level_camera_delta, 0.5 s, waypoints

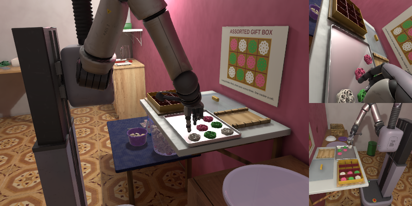R 116 330 716, 0 100 0, 48 0 88, 29, tips 12 11 104, 13 68 105, 5 36 62, -8 34 55. Base. Camera 382, -1 32 95, 100 4 0

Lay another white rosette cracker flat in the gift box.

R505532490500497500501t500500500i500500500m500500500r500500499 B500500500
